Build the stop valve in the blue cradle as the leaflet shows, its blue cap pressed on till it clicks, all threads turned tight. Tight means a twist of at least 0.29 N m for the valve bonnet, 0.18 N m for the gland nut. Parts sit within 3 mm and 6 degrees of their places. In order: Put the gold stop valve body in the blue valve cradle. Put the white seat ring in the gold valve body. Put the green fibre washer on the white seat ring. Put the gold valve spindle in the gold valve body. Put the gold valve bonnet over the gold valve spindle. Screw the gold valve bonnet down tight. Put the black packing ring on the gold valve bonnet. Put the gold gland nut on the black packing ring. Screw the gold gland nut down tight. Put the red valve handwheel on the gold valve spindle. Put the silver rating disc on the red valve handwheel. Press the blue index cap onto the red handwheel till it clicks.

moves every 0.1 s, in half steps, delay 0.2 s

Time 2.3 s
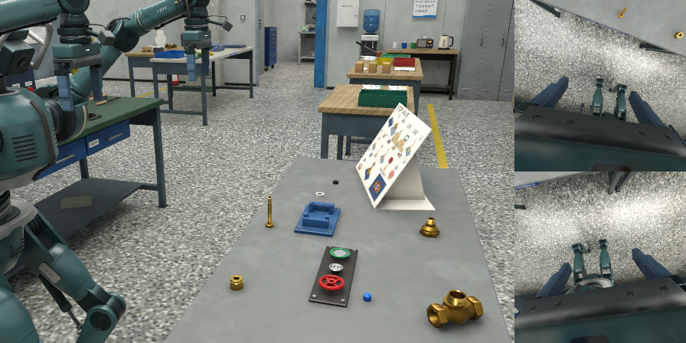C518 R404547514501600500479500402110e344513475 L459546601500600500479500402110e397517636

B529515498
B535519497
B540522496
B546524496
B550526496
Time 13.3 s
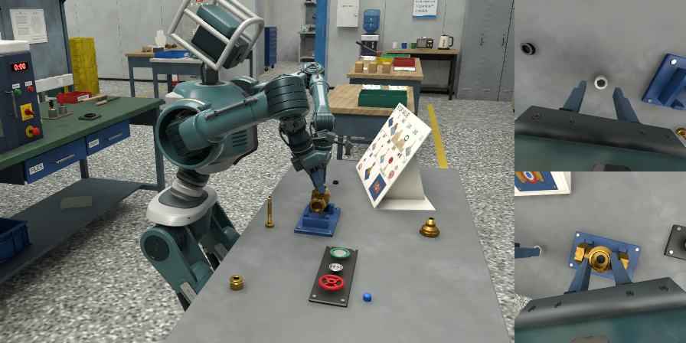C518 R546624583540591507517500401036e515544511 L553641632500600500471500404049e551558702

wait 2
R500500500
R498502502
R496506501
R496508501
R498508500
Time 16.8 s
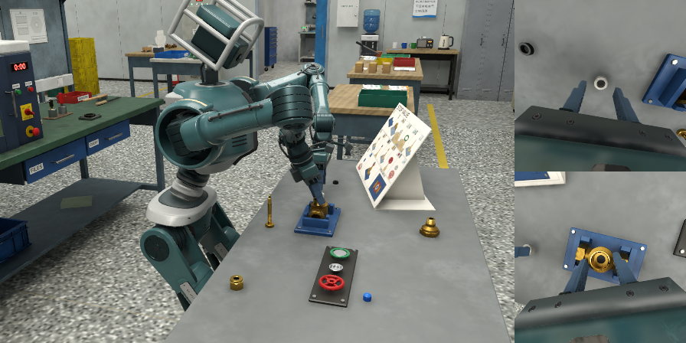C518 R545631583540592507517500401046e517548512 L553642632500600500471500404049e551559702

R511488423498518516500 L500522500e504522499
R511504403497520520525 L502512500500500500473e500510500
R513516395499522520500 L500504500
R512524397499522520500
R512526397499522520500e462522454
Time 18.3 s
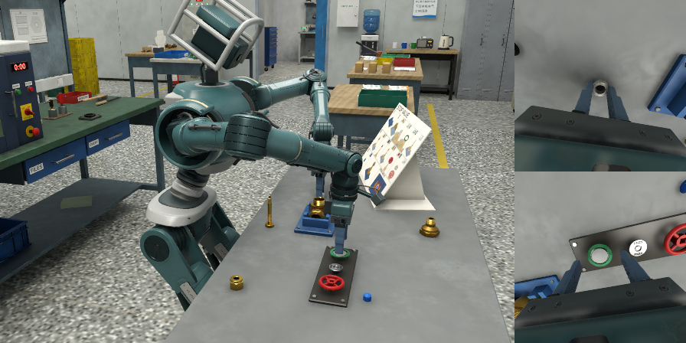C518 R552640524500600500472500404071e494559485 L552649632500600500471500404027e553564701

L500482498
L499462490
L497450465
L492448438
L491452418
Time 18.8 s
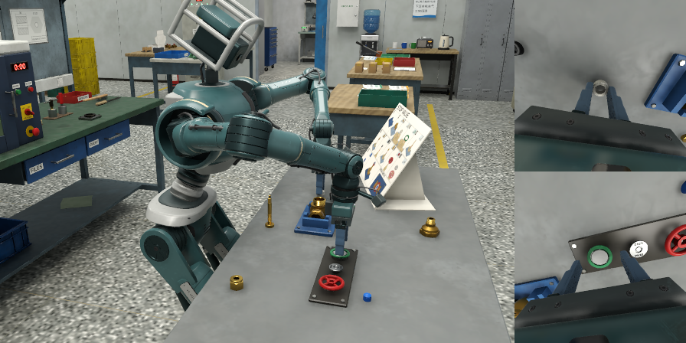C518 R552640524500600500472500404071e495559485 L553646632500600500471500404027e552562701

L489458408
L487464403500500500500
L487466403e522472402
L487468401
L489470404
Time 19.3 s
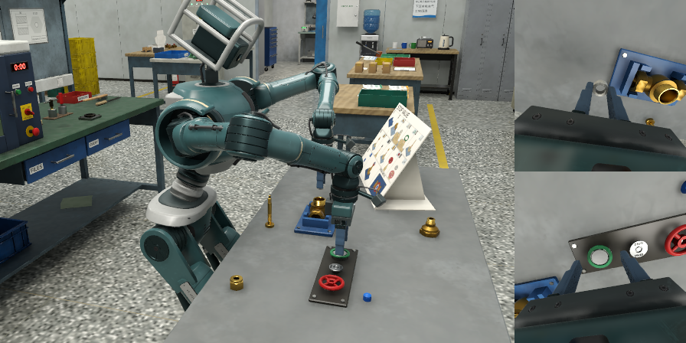C518 R552640524500600500472500404071e495559485 L550633612500600500471500404027e560555681

L490478414
L492486428498500498500
L494500453
L497510477
L501510494
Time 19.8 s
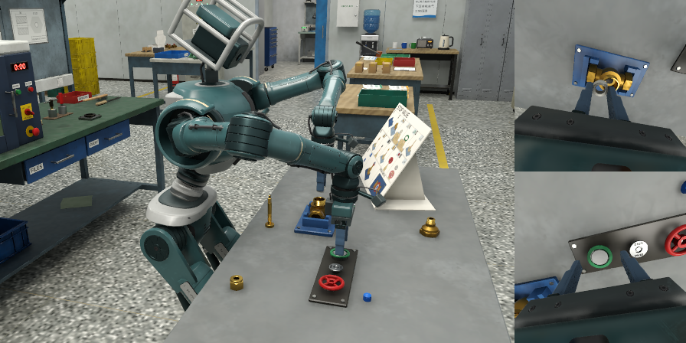C518 R552640524500600500472500404071e495559485 L546626585500600500471500404027e562551656

hold
hold
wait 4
L498502500
L494504499
L490506499
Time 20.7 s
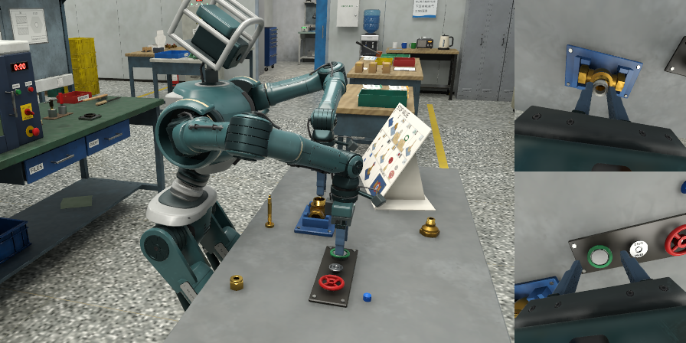C518 R552640524500600500472500404071e495559485 L546627583500600500471500404027e562552654

L494508497
L498512498
L500512500
L500512500
L500512500e499498496
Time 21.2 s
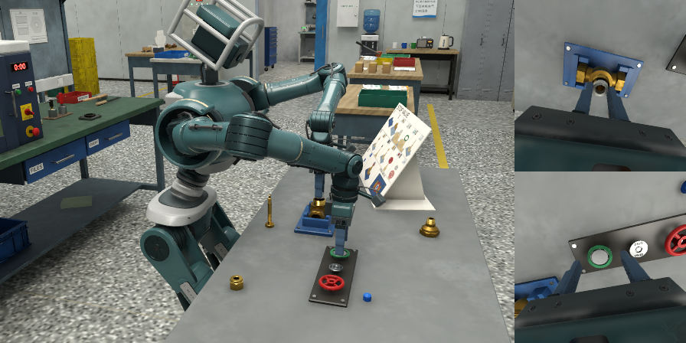C518 R552640524500600500472500404071e495559485 L544629582500600500471500404027e563553652

L500510500
L500506500
hold
hold
L500500500500500500513
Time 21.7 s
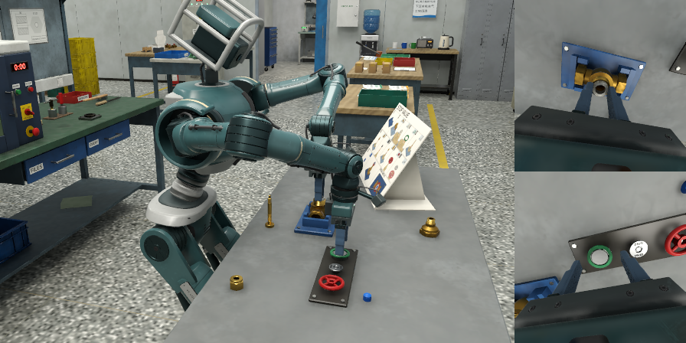C518 R552640524500600500472500404071e495559485 L544632582500600500471500404027e563554652

hold
hold
hold
hold
R498510502 L500486502500498500500
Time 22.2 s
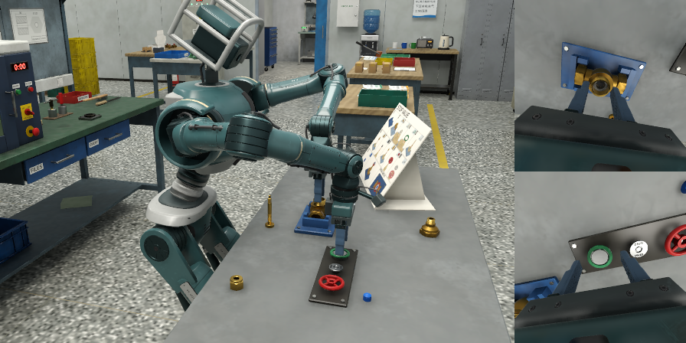C518 R552640524500600500472500404071e495559485 L544632582500600500471500404040e563554652

R497520504 L497466506500494500500
R497524504 L491452521500484500500
R498520500500500498473 L483446538500474500500
R498512500 L479444552500466500500
R500504500500500500500 L476446555500462500493
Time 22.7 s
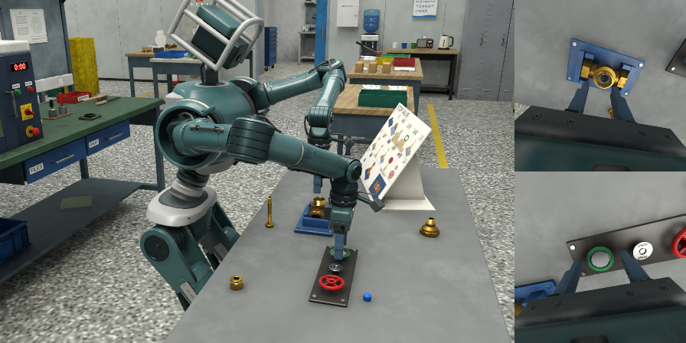C518 R551644525500600500472500404070e495560485 L543624585500600500480500402040e562550655

L474448557502462500500
L474450559502464500500
L474452559500464500500e473466563
R500498500500500500494 L473454561500464502500e469468566
L473454561500464502500e467476566
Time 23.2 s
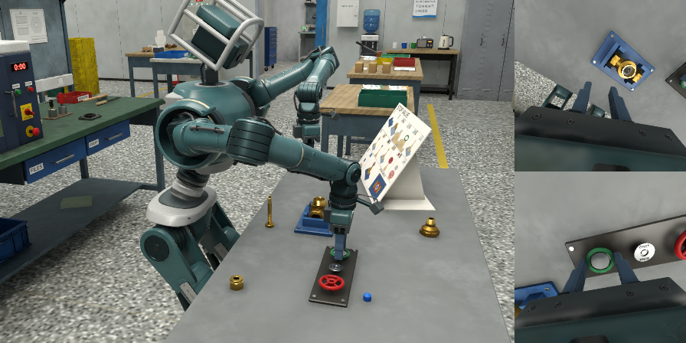C518 R551645525500600500472500404049e495561485 L537610601501600500514500401033e557541670

R500500500 L473452561502462500500
L473452561502462500500
L474454559500464500500
L476456555500468500500
L479462550502472502500
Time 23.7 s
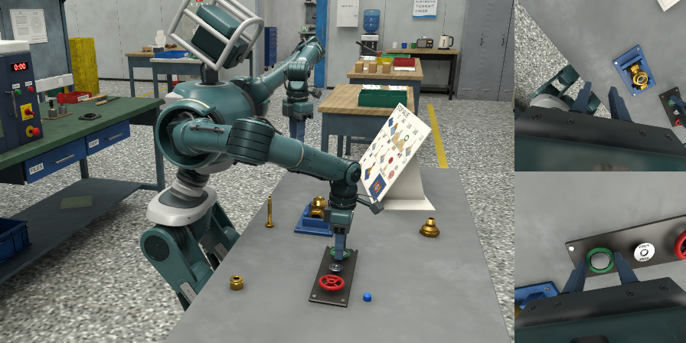C518 R551645525500600500472500404049e495561485 L530598616500600500544500410033e548534689

L483470538502482502500
L488478527
L494486515
L497496506500500500500
hold
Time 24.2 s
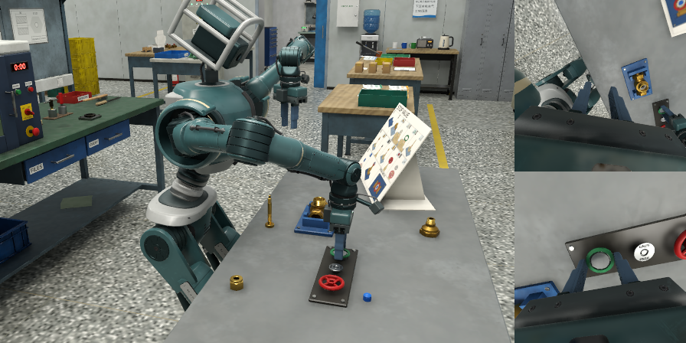C518 R551645525500600500472500404049e495561485 L525588629500600500562500421033e540535702

hold
R500480500
R499458504
R497448524e497470506
R496450546e510466516
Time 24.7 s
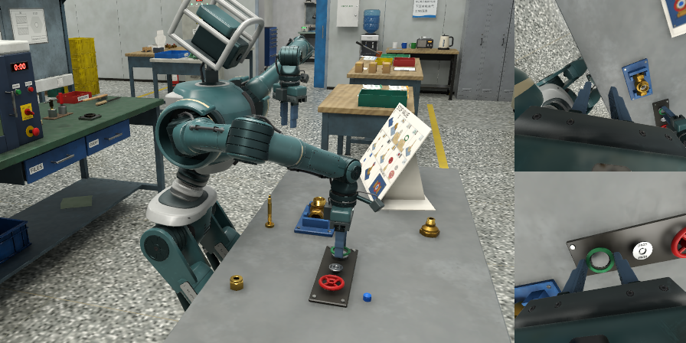C518 R551642525500600500472500404049e495560485 L525588629500600500562500422033e539535703

R494458572
R492468590
R488478599
R488482599
R488486599e549478555
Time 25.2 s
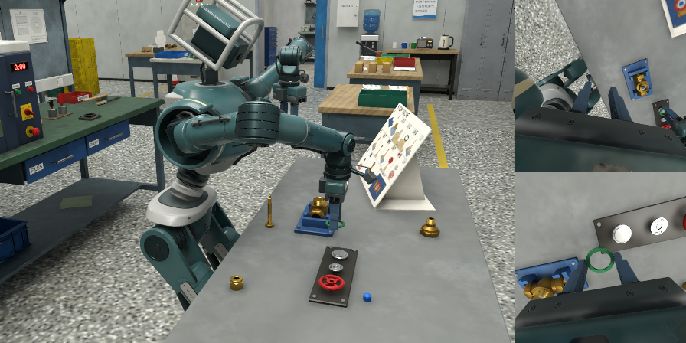C518 R550631542500600500472500404049e499553490 L525588629500600500562500421033e539535703

R488488601
R490488602
R491492598
R490496585
R492502572
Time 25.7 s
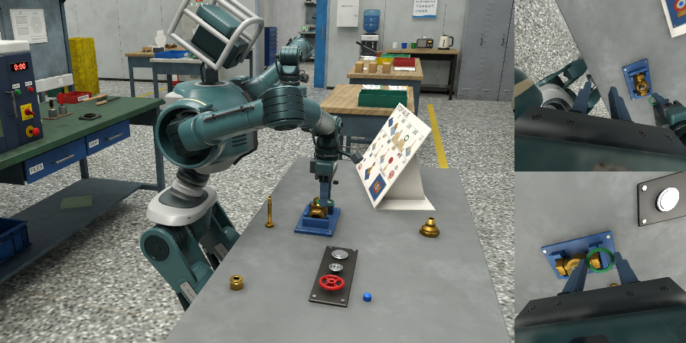C518 R547627570500600500472500404049e513548505 L525588629500600500562500421033e539535703

R496510544e519498539
R497516520
R499510506
hold
hold
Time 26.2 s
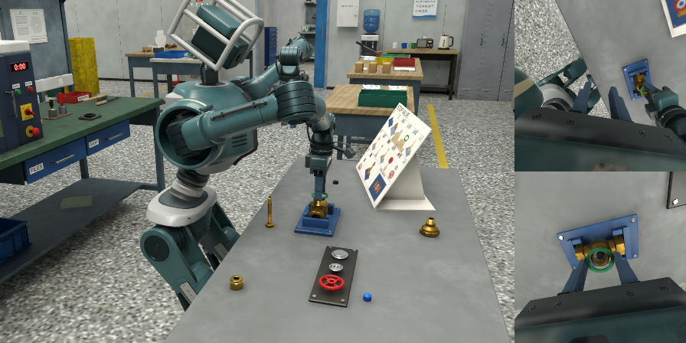C518 R545629583500600500472500404049e520548518 L525588629500600500562500421033e539535703

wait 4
R500502500
R498506500
R498510500
R498512500
R500512500
R500510500
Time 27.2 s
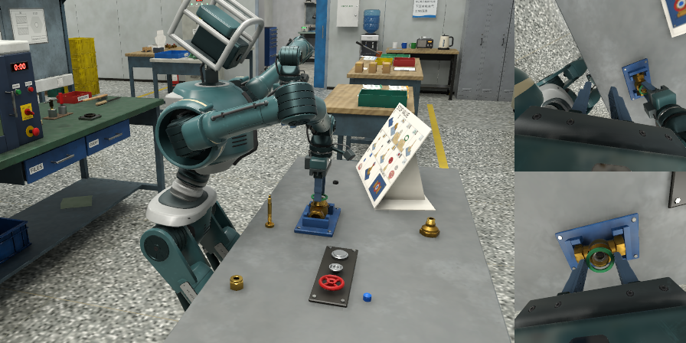C518 R545630583500600500472500404049e521548518 L525588629500600500562500421033e539535703

R500510500
R500512500
R500512500
R500510500
R500508500
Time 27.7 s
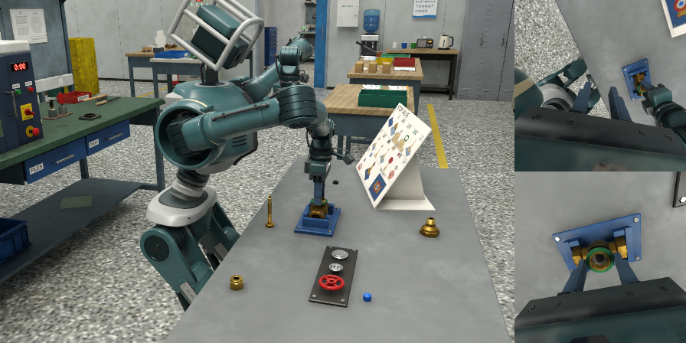C518 R545634583500600500472500404049e521550518 L525588629500600500562500421033e539535703

hold
R500502500
hold
hold
R500502500500500500512
hold
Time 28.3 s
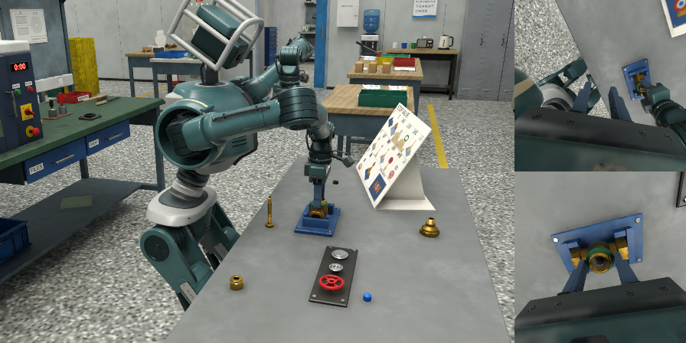C518 R545635583500600500472500404049e522551518 L525588629500600500562500421033e539535703

hold
hold
R500490500
R502472498
R512464488499502496500 L497504494
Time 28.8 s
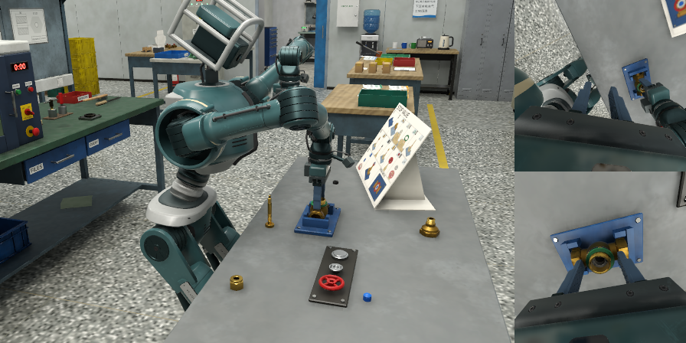C518 R545635583500600500472500404061e522551518 L525588629500600500562500421033e539535703

R530468470497504494500 L493514477e508480473
R547478452497504492500 L488524456e518470446
R563494436496506487500 L483536435e527466419
R570504429494506485487 L480544423e530468399
R573506425494506485500 L479546418500500498500
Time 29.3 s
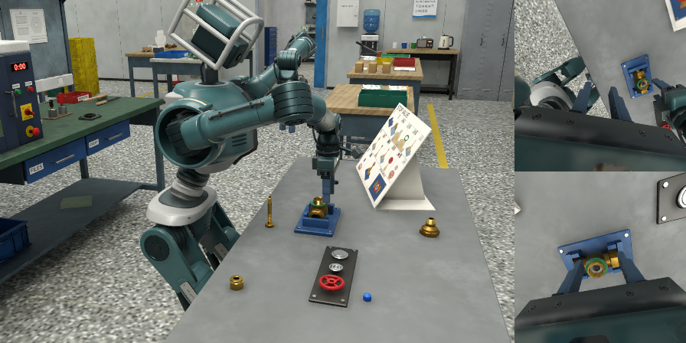C518 R551628577504600499470500405061e519547514 L523591624500600500562500421033e541531697

R573508425496506485500 L477546418
R573508425496506485500 L477546418
R573508425494506485500 L477546418e507494388
R573508425492506485500 L477546418e499500389
R573508425494506485500 L477546418e497508393
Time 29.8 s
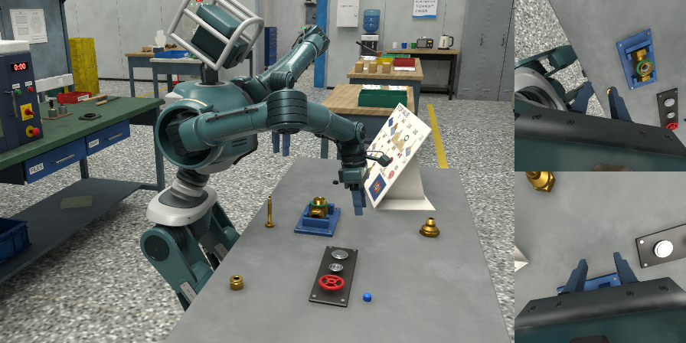C518 R572630555519598493463500407048e515550507 L516605600500600501562501421033e548525666

R573508425494506487500 L479548420e492516398
R573508425494504487500 L482548427
R571508427494504485500e506516501 L484544439
R568506431494506485500 L490536456
R559506441493506489500 L495530477
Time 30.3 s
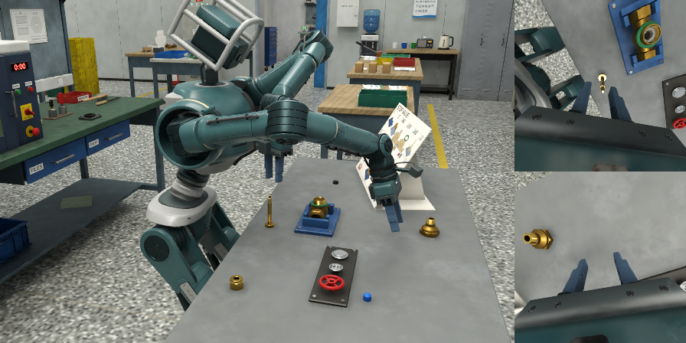C518 R592632534530594486459500409048e515556505 L510618579500600501562501421033e546528638

R544504456495504491500 L499520494
R530502472 L500508500
R516502484
R507500493 L500500500
R502500498
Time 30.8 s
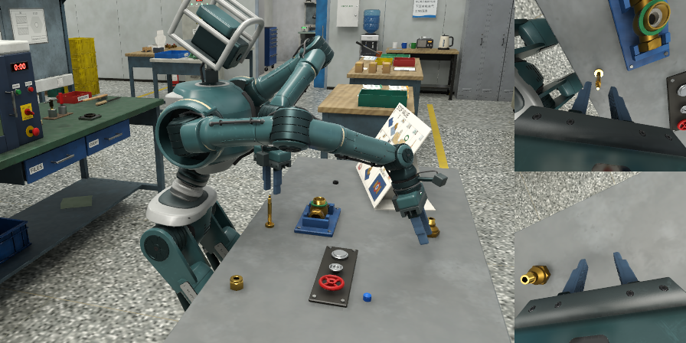C518 R604633521537591481455500411048e518560506 L509623575499600500562501421033e545531630

hold
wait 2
L494520497
L490540497500498498500
L490550497
L494548499
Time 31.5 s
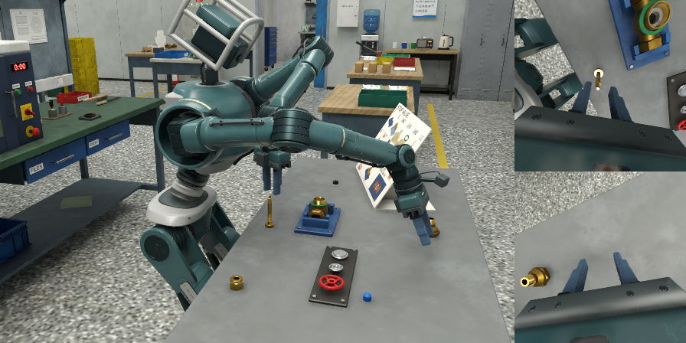C518 R605633521537591481455500411048e518561506 L509624575500600500562500421033e545532628

L498538500
L500524498
L500512500
hold
hold
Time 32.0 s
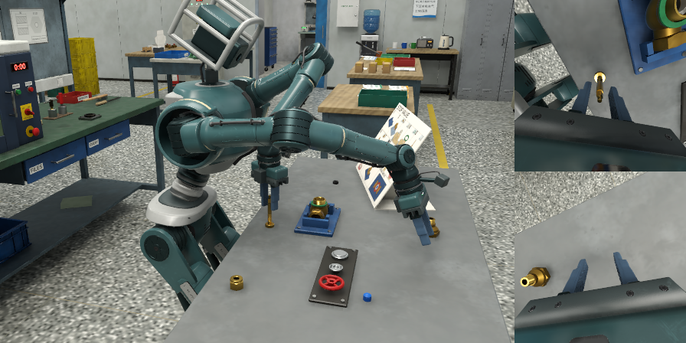C518 R605633521537591481455500411048e518561506 L507636574500600500562500422033e544536622

L500498500500500500468
hold
hold
hold
hold
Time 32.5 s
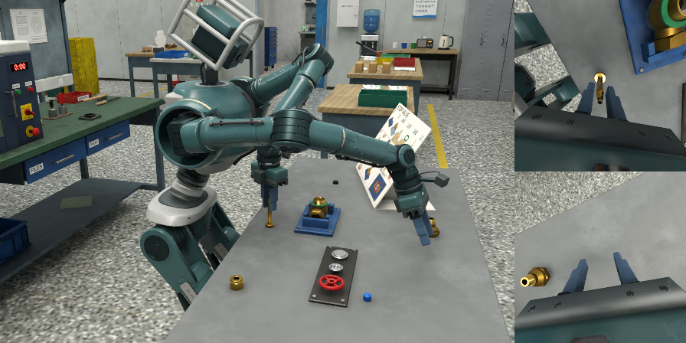C518 R605633521537591481455500411048e518561506 L507636574500600500562500422018e544536622

hold
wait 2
L502478500
L510454501
L531436506500502500500
L555428512
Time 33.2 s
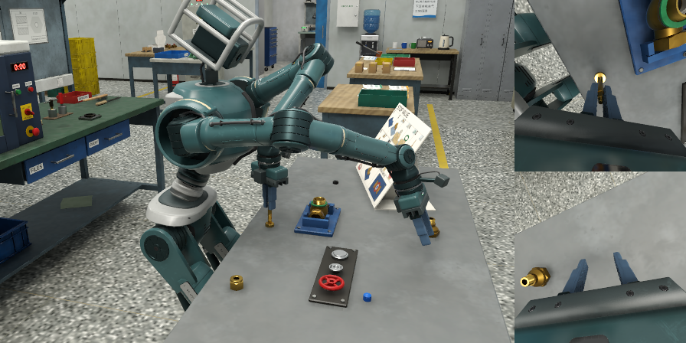C518 R605633520537591481455500411048e518561506 L507634574500600500562500422011e544535623

L574430516500502502500e521482580
L584440518
L592452519500502500500
L594464519
L588482518500502500500
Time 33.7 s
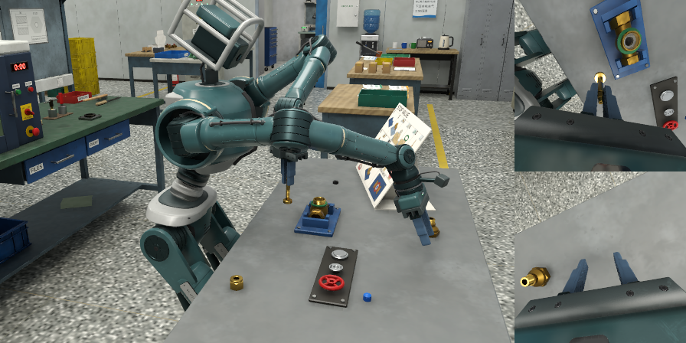C518 R605633521537591481455500411048e518561506 L523617578500600500561500421011e550531641

L574502516
L547516511
L520520503
L504514501
hold
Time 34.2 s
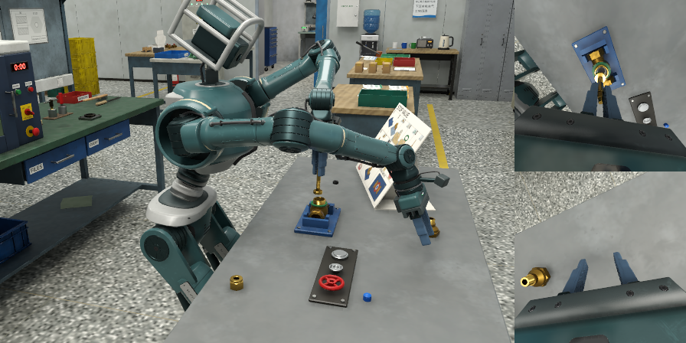C518 R605633521537591481455500411048e518561506 L544614582499600500560500420011e555535653

L500500500
hold
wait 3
L500502500500498500500
L500506500500490500500e497494495
L500508500500488500500
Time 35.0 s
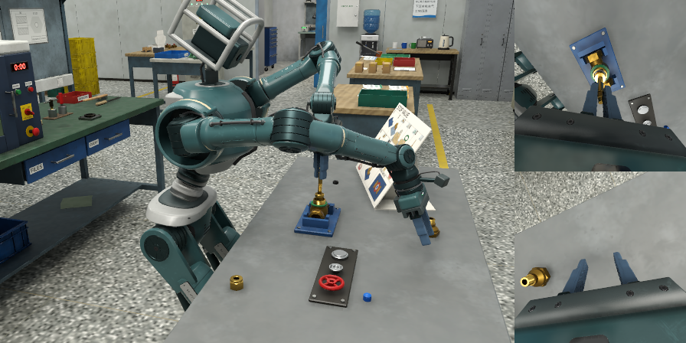C518 R605633521537591481455500411048e518561506 L545616582500600500560500420011e555536653

L500508500
L500510500
L500512500
L500512500
L500510500
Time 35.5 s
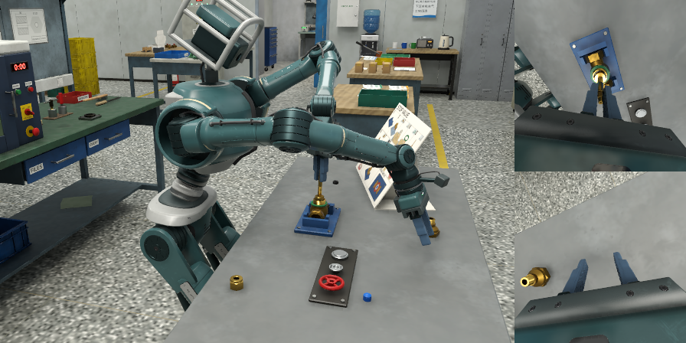C518 R605633521537591481455500411048e518561506 L545618582500600500565500424011e555536652

L500510500
L500510500
L500508500
hold
L500500500
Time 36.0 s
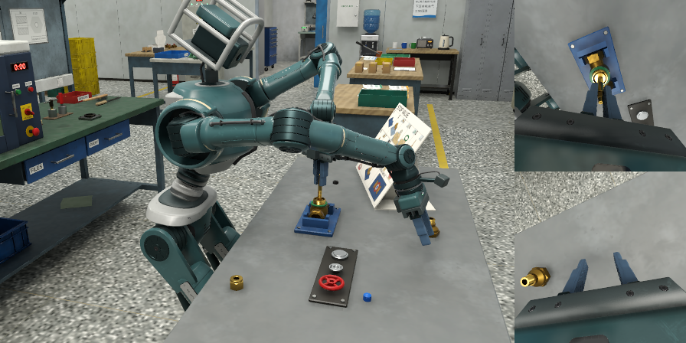C518 R605633521537591481455500411048e518561506 L544621582500600500565500424011e556537651

hold
hold
hold
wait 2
L502500500500500500512
hold
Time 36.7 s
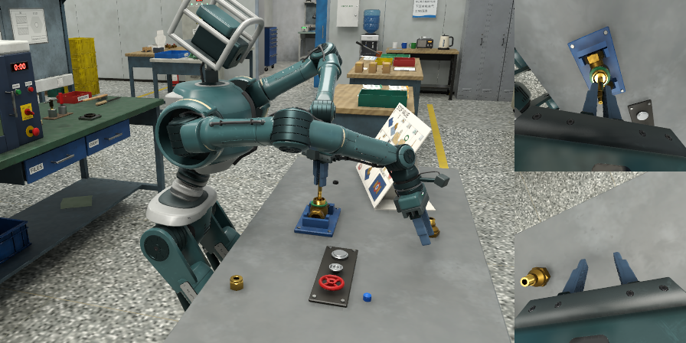C518 R605633521537591481455500411048e518561506 L544621582500600500565500424011e556537651

hold
hold
R500498502 L500496500
R503486508 L498476500500502500500
R507474523 L500452502500506500500
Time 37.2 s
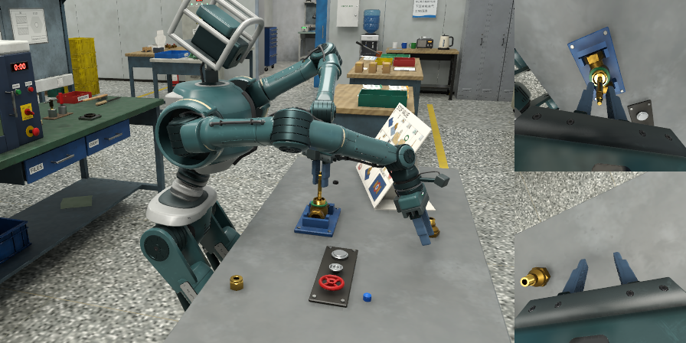C518 R605633521537591481455500411048e518561506 L545621582500600500565500424023e556538651

R515476553 L501430506500514500500
R523486580 L504418515500520500500
R527494595 L510432532500522502500
R531498599 L515460551500522502500
R531502599 L520494571502524500500e498504574
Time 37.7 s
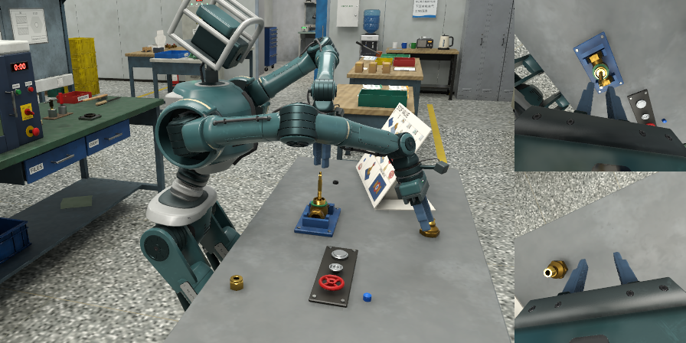C518 R609629534537591481455500411048e522559513 L545605584500600499555499417023e554533656

R529504597 L526518588502526500519
R524508586 L530532593500526500500
R518514571 L530542593500528500500
R512518542 L528546591502528500500e490540587
R506520517 L526546588502528500500e483540582
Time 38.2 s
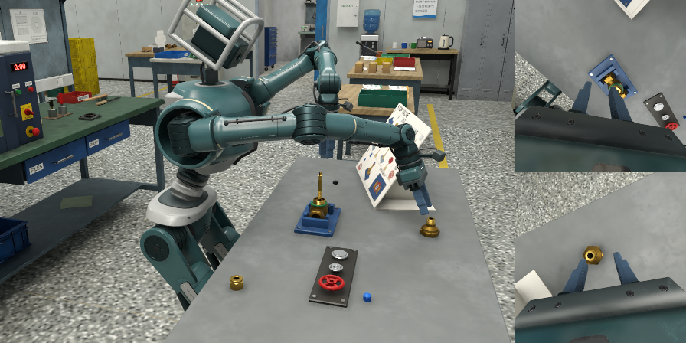C518 R616630559536591481455499411048e530564534 L553607606500600499534499406037e554537677

R502514502 L526546586500528502500e477542582
L528548587500528502500
L528548587500528500500
L526550588502528500500
L526550588502528500500
